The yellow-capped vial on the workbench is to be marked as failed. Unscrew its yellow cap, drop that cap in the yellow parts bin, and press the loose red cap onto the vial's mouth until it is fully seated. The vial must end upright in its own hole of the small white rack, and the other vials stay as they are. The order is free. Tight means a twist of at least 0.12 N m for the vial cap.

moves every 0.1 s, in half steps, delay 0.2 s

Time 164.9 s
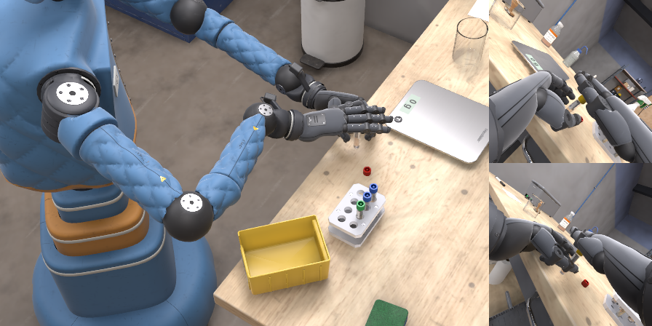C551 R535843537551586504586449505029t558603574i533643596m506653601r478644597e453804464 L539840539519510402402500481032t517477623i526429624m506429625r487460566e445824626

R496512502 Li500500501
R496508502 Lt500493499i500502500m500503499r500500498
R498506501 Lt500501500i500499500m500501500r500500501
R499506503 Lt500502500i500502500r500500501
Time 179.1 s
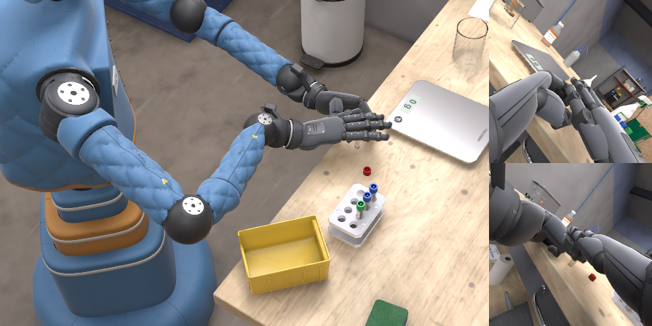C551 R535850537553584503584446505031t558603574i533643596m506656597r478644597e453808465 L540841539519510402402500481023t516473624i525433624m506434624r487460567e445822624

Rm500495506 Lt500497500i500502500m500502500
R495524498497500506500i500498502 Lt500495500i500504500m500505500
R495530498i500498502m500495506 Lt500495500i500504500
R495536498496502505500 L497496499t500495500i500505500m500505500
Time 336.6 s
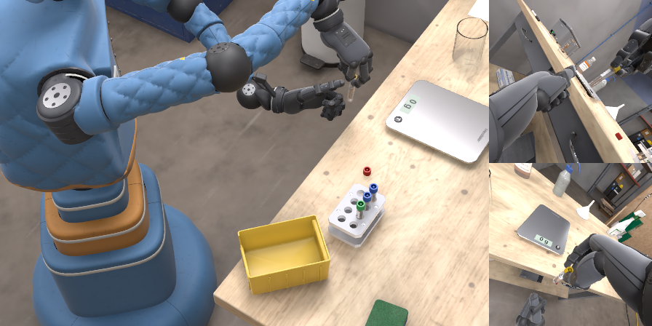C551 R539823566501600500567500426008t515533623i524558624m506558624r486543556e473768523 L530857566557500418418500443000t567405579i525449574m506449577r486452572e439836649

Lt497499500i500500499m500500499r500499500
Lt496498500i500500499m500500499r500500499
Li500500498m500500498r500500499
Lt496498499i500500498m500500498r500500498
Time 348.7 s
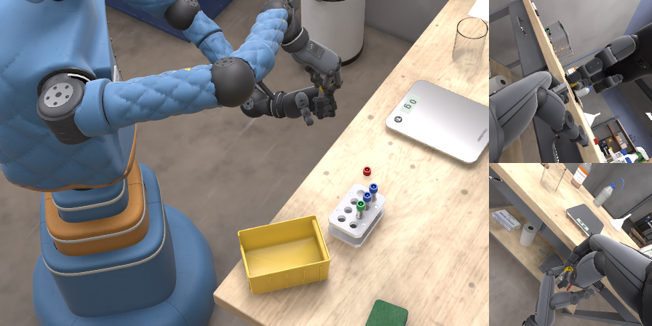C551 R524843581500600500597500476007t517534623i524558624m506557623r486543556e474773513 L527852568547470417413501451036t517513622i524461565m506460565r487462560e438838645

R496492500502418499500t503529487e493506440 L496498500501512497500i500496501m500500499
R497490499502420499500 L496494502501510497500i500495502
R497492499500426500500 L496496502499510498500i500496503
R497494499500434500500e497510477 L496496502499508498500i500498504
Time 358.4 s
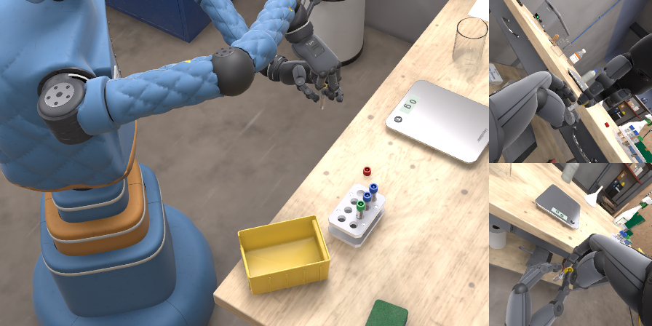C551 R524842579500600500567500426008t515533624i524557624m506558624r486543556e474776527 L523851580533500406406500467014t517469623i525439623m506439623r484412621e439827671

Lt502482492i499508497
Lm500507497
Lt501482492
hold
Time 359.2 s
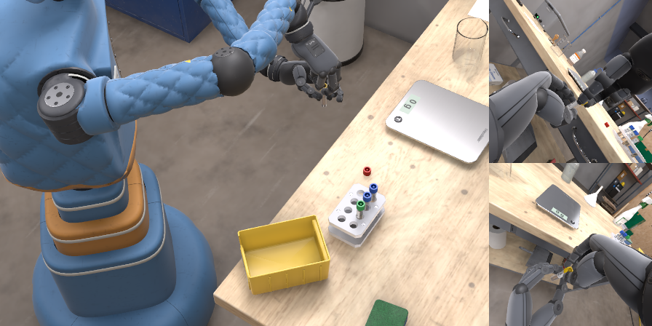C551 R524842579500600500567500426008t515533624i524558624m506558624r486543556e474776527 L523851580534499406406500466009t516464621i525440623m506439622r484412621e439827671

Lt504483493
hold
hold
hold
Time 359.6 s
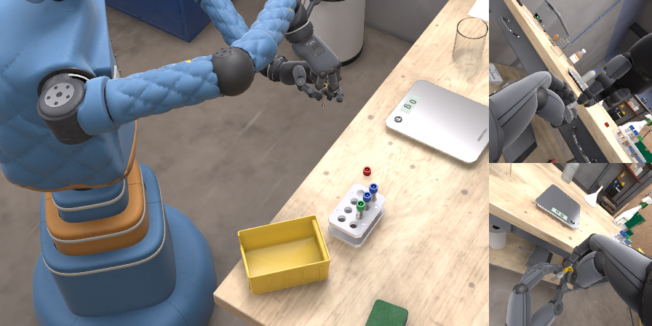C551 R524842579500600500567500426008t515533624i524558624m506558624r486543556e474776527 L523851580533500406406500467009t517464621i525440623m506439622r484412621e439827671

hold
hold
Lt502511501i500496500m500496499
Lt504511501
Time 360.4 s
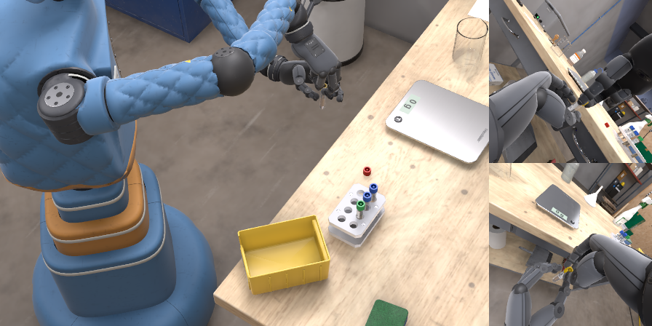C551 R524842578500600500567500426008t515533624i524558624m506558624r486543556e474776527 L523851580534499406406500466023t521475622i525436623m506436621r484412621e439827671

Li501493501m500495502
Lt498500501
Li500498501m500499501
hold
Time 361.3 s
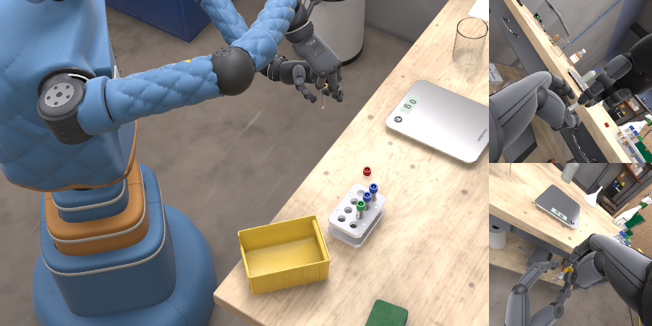C551 R524840578500600500567500426008t515533624i524558624m506558624r486543556e474774527 L523850580533499406406500467037t517480624i526427625m506426624r484412621e439826672

R505440484 L505440484
R512452468 L511452467502502499500
R521472450 L521474450
R525490441 L526492443e524498439
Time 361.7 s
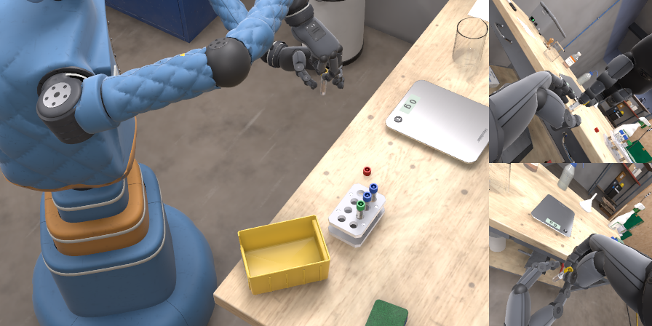C551 R525826576500600500567500426008t515533624i524558624m506558624r486543556e473767524 L524836578533500405405500467037t517480624i526427625m506426624r484412621e443818672

R526498438 L526500438e523504433
R527496440e499500464 L526500438500502500500e519506430
R527498440e498500467 L525500441e515508426
R525496441 L526498443e509506425
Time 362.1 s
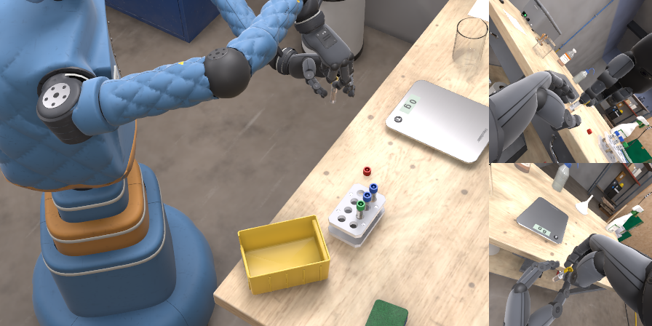C551 R531824564500600500567500426008t515533624i524558624m506558624r486543556e473766514 L530835565531500405405500469037t517480624i526427625m506426624r484412621e448818659

R525498441 L526502443500500500500e506508419
R524498444 L524502444e502508419
R519498456 L519500456500500500500e499506432
R512496468 L511500469e498502446
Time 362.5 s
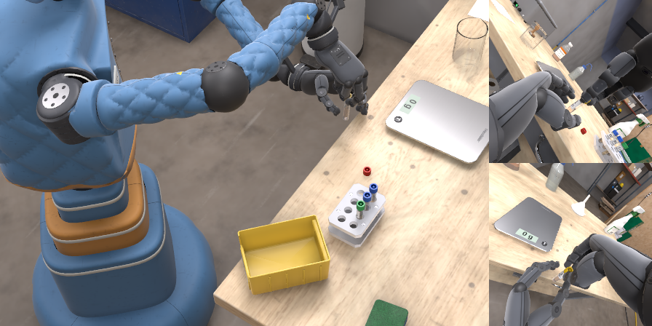C551 R537824551500600500567500426008t515533624i524558624m506558624r486543556e472766505 L537836552530500405405500470037t517479624i526427625m506426624r484412621e449819642

R506496485 L504500486
hold
hold
hold
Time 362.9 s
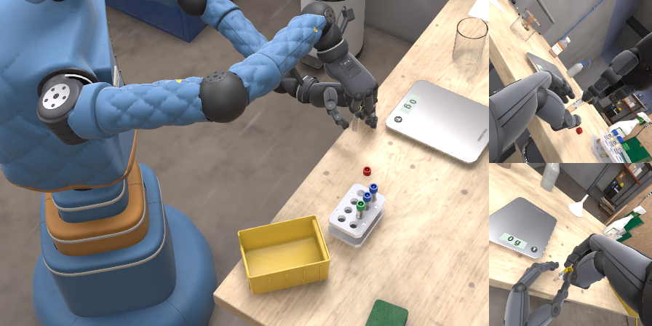C551 R540824545500600501567500426008t515533624i524558624m506558624r486543556e472767503 L539837546530500405405500470037t517479624i526427625m506426624r484412621e449819635

hold
hold
R495496503 L494492506
R496496505
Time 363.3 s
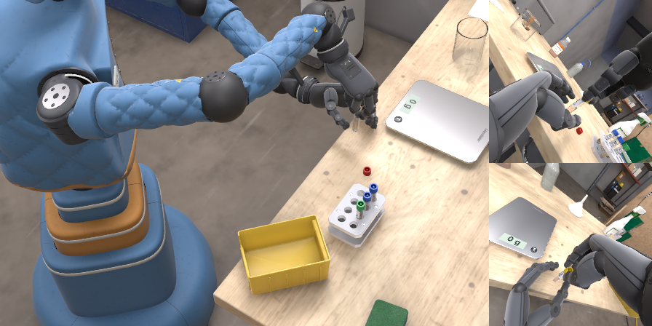C551 R540824545500600500567500426008t515533624i524558624m506558624r486543556e472767503 L539837546530500405405500470037t517479624i526427625m506426624r484412621e449819635

hold
hold
hold
hold
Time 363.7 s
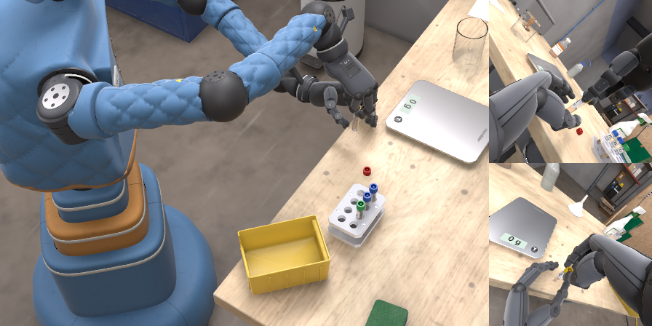C551 R540824545500600500567500426008t515533624i524558624m506558624r486543556e472767503 L539836546530500405405500470037t517479624i526427625m506426624r484412621e449819636

L493496504
hold
hold
L494494501
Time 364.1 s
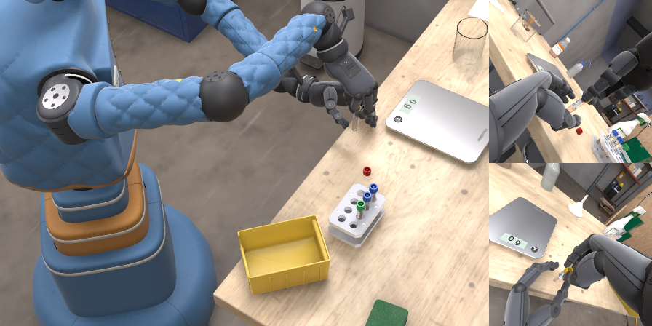C551 R540824545500600500567500426008t515533624i524558624m506558624r486543556e472767503 L539836547530500405405500470037t517479624i526427625m506426624r484412621e449819637

hold
hold
Lt500491500i499507500m500507500
Lt501480498i499508500m500509500
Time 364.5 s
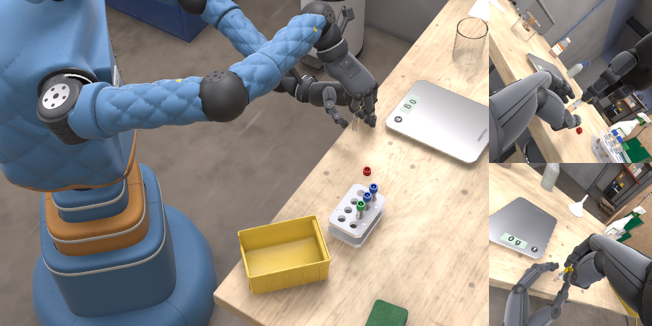C551 R540824545500600500567500426008t515533624i524558624m506558624r486543556e472767503 L539836546530500405405500470037t517479624i526427625m506426624r484412621e449819637

Lt502475495i499513497m500513495
Lt504475493i499513496m500512495
Lt505474489i499513496m500512494
Rt503512497m500493497 Lt505474489i499513495m500512494
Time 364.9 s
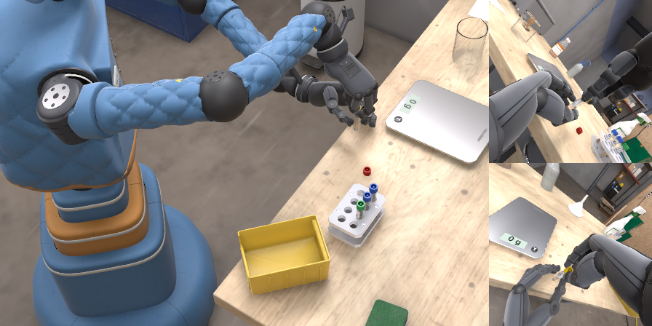C551 R540824545500600500567500426008t515533624i524558624m506558624r486543556e472767503 L539836546530500405405500470011t517463623i525436624m506436623r484412621e449819637

Lt504473488
hold
L497496504t503473488
Rt502513496
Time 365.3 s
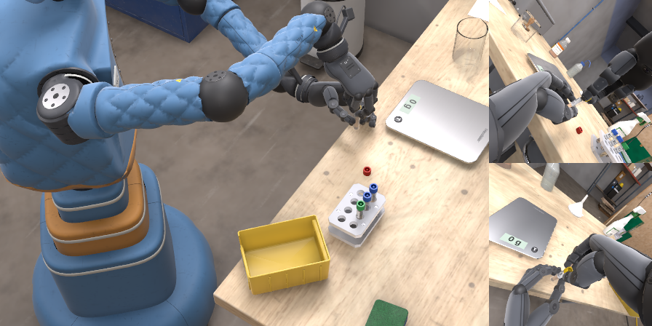C551 R540824545500600500567500426008t516533624i524558624m506558624r486543556e472767503 L539836546530500405405500470008t517461623i525438623m506437622r484412621e449819637

hold
Rt502514495i499493497m500493496
hold
R496500500t503515495 L494496501
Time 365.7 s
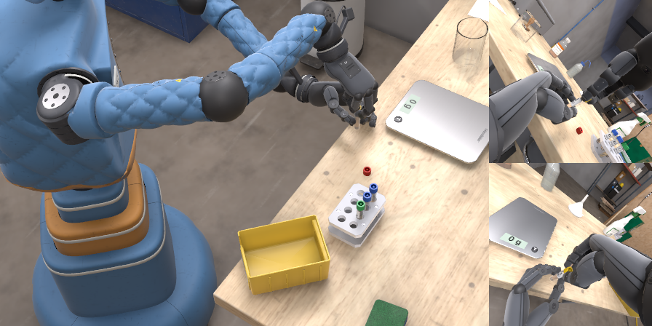C551 R540824545500600500568500426008t516533624i524558624m506558624r486543556e472767503 L539836547530500405405500470008t516461623i525438623m506437622r484412621e449819637

R496502500t503516495i499492497m500492496 L491496500
R496504502t503517495 L491496500
R498504501
Rm500491496
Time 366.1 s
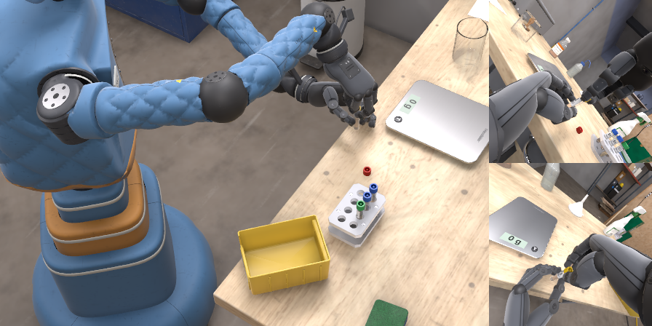C551 R540825545500600500568500426008t515533624i524557624m506558624r486543556e472767503 L538837546530500405405500470008t516461623i525437623m506437622r484412621e449819637

hold
R496498502t503518494
R496496502
hold
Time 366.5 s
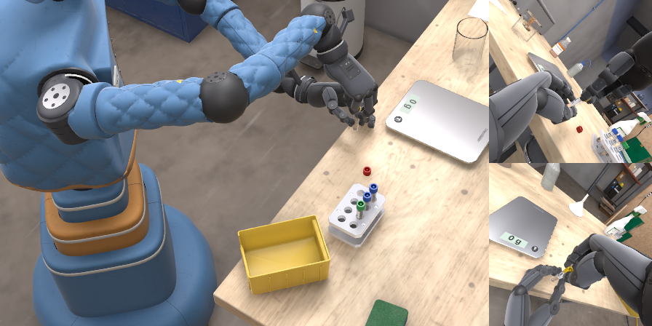C551 R540825545500600500568500426008t515533624i524557624m506558624r486543556e472767503 L538837546530500405405500470008t516461623i525437623m506437622r484412621e449820637

hold
hold
Rt505526490i499488495m500488493
Rt506530487i499485494m500486492
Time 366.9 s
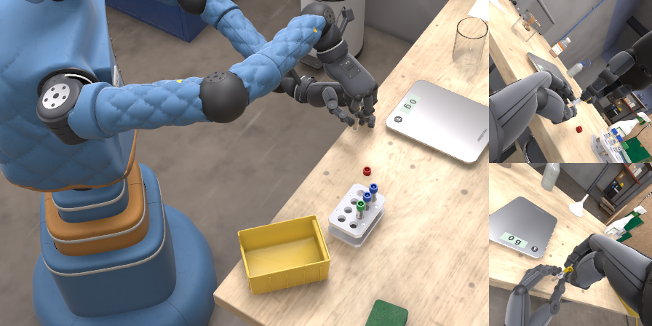C551 R540825545500600500567500426008t515533624i524557624m506558624r486543556e472767503 L538836546530500405405500470008t516461623i525437623m506437622r484412621e449819637

Rt506530487m500485492
hold
hold
hold
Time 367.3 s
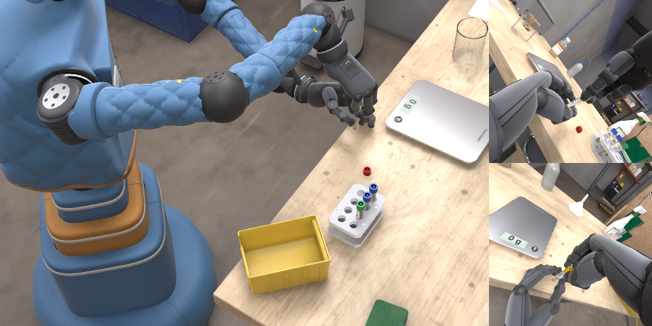C551 R540825545500600500567500426007t515534623i524557624m506557623r486543556e472767503 L538836546530500405405500470008t516461623i525437623m506437622r484412621e449819637

hold
Lt505481492i499513495
Lt506479491
hold
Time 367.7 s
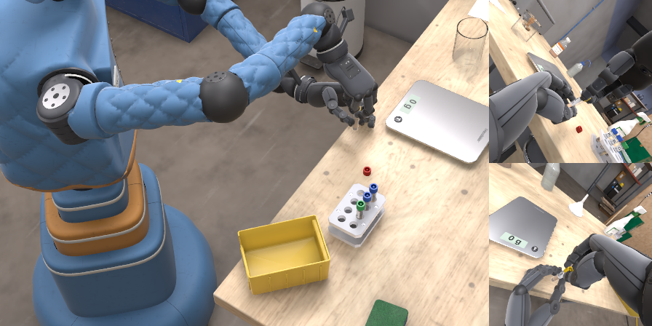C551 R540825545500600500567500426007t515534623i524557624m506557623r486543556e472767503 L538836546530500405405500470008t516461623i525437623m506437622r484412621e449819637

Li499512496
Lt503478490
Lt501478490
Lt500478490
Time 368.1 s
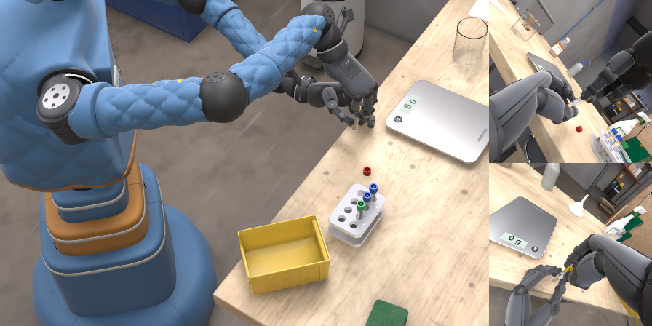C551 R540825545500600500567500426007t515534623i524557624m506557623r486543556e472767503 L538837546530500405405500470008t518461623i525437623m506437622r484412621e449819637

hold
hold
L496494500502500492500
L496494497506500481500
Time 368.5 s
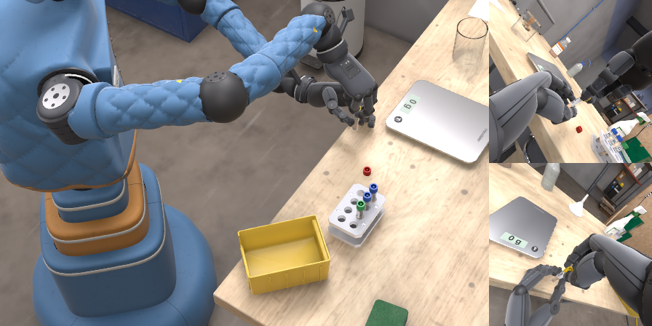C551 R540825545500600500568500426007t515534623i524557624m506557623r486543556e472767503 L538836546530500405405500470008t516461623i525437623m506437622r484412621e449819637

L495496496507500476500
L496496497508500473500
L496494500508500473500
L493494499508500473500
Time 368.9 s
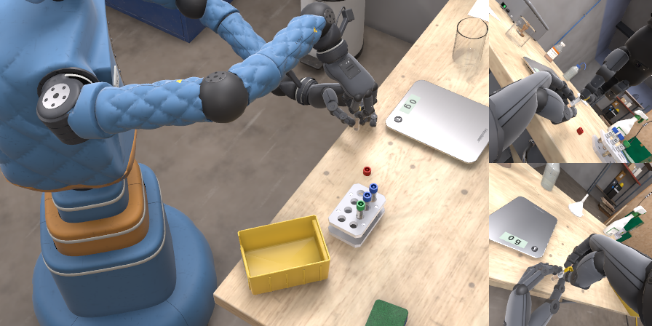C551 R540825545500600500567500426007t515534623i524557624m506557623r486543556e472767503 L538837546530500405405512470008t516461623i525436624m506437622r484412621e448821635

hold
L492494498502500495500
L493494499501500497500
hold
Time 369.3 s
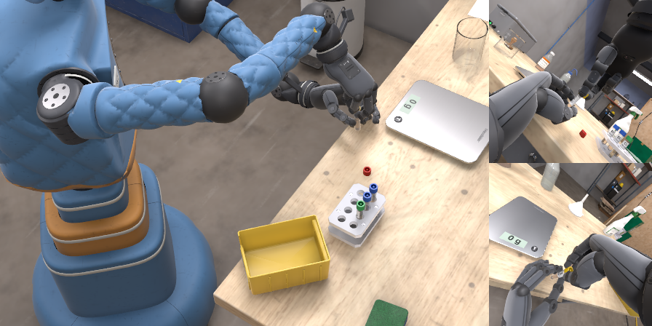C551 R540825545500600500567500426007t515534623i524556624m506557623r486543556e472767503 L539837546530500405409529471008t517461622i525435624m506438621r484412621e447821631

hold
Lt502500499i500496500m500494499
Lt505519501i501493500
Lt508522502i501494499m500494498
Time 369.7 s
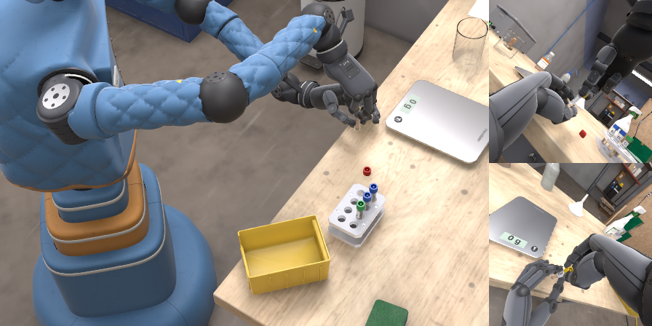C551 R540825545500600500567500426007t515534623i524556624m506557623r486543556e472767503 L539837546530500405409529471008t517461622i525434624m506438621r484412621e447821630

Lt505524501i501493499m500493499
Lt497515499i501490500m500489502
Lt493507499i501492501m500489503
Lt494501500m500493503
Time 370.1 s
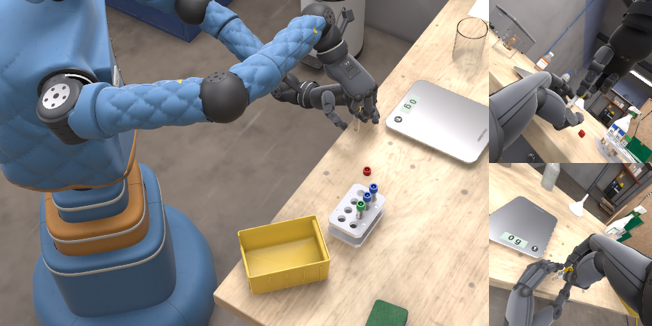C551 R540825545500600500567500426007t516534623i524557624m506557623r486543556e472767503 L538836545530500405409530471041t524484624i526425623m506429619r484412621e447821630

Li500499501m500496502
Lm500498502
hold
Lm500500501
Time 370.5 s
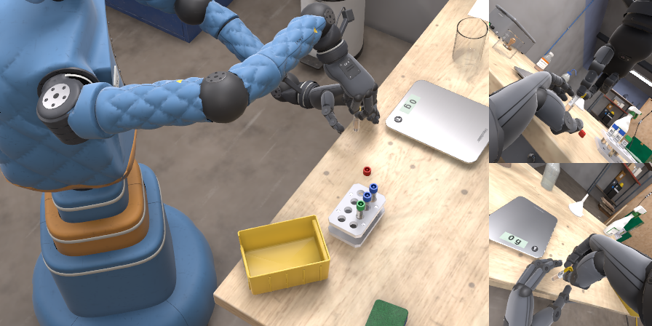C551 R540825545500600500567500426007t516534623i524557624m506557623r486543556e472767503 L538836546530500405409530471052t517488624i527419625m506418624r484412621e447821630

hold
L494496506e498508501
L489494522
L481492540
L469490556501502502500
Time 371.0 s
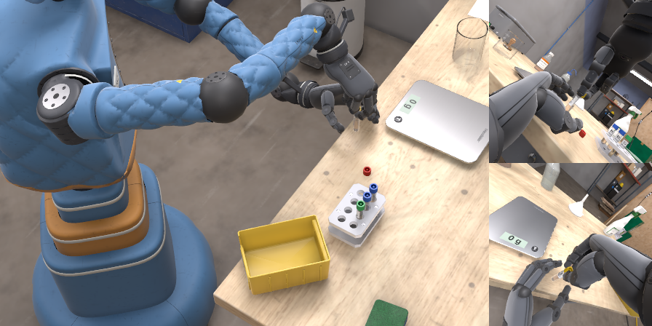C551 R540825545500600500567500426007t516534623i524557624m506557623r486543556e472767503 L538837547530500405409530471052t517487624i527419625m506419625r484412621e447823633

L456492561504504503500
L441494559505504502500e484510600
L432498551508506502500e481502595
L428500548508508502500e479496587
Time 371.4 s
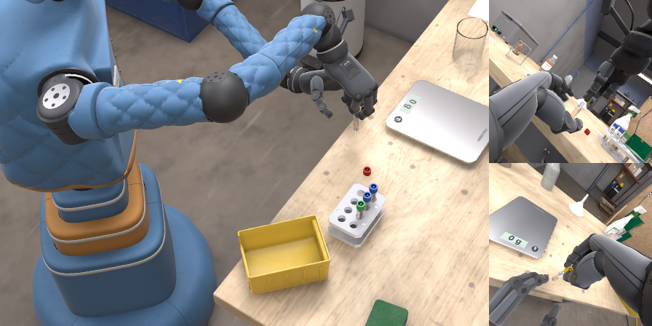C551 R540825545500600500567500426007t516534623i524557624m506557623r486543556e472767503 L531836558529502404408529473052t517487624i527419625m506419625r484412621e446826649

L429500545507508505500
L433498543507506505500
R497498499 L440498540508506502500
L451500531505506502500
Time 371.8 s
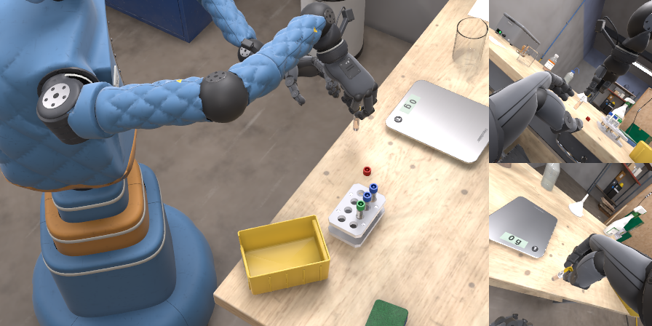C551 R540825545500600500567500426007t516534623i524557624m506557623r486543556e472767503 L515837570524510404406527479052t517487624i527419625m506419625r484412621e440824673

L466500521504504503500
L481498510
hold
hold
